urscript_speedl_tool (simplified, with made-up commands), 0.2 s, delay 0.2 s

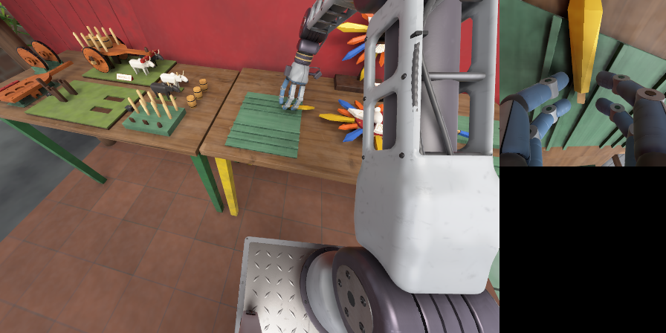R 157 423 604, -19 96 -21, 16 -18 -97, 31, tips 18 -23 147, 18 23 147, -18 24 147, -18 -23 147. Base. Camera 1299, 0 83 56, 100 0 0

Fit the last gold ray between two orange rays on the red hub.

speedl(in_tool([0.000, 0.000, 0.000, 0.00, 0.00, 0.00]), a=5)
rq_move(212)
set_thumb([0.000, 0.030, 0.000])
set_index([0.000, -0.029, 0.000])
set_middle([0.000, -0.029, 0.000])
set_ring([0.000, 0.024, 0.000])
set_base([0.000, 0.000, 0.00])
